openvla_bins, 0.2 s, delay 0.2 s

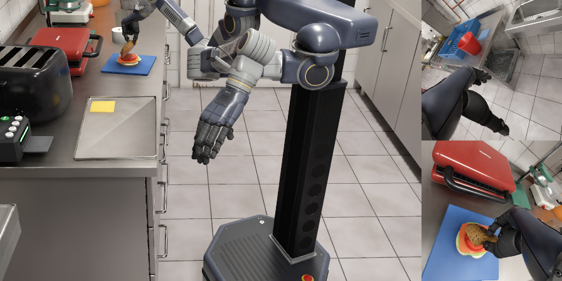R -335 -422 2080, -3 85 52, -91 -23 33, 0, tips 17 35 125, 21 55 125, 6 44 74, -10 40 66, -21 39 60. L 8 10 1120, -4 85 53, 65 -38 66, 96, tips 15 12 123, 21 -106 124, 4 -106 125, -13 -107 122, -28 -104 102. Base. Camera 861, 4 -85 -53

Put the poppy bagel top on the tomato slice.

131 142 135 127 128 129 0 128 128 128 128 128 128 128 128 128 128 128 128 128 128 128 128 128 128 128 128 128 255 128 128 128 128 128 128 128 128 128 128 128 128 128 128 128 128 128 128
